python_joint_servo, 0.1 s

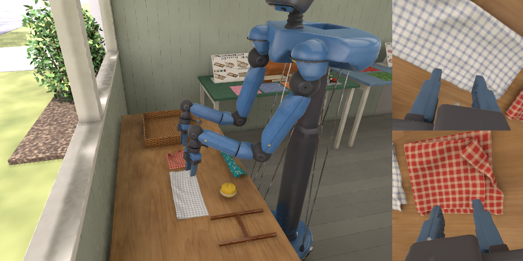R joints 11 8 105 13 -106 -11, 496 -250 100, 14 19 -97, 8 -98 -18, 40. L joints -27 15 93 -4 -101 44, 506 14 88, 13 0 -99, 30 -95 4, 43. Torso joints 723. Base. Camera 700 1114 929, -18 -86 -48, -98 21 -2
right.servo_j([0.197, 0.132, 1.826, 0.221, -1.852, -0.190])
right.gripper.move(0.040)
left.servo_j([-0.474, 0.266, 1.618, -0.065, -1.765, 0.764])
left.gripper.move(0.043)
torso.move(0.723)
base.move(0.000, 0.000, 0.000)

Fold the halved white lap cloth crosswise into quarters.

right.servo_j([0.194, 0.138, 1.809, 0.184, -1.835, -0.178])
left.servo_j([-0.516, 0.345, 1.486, -0.049, -1.759, 0.680])
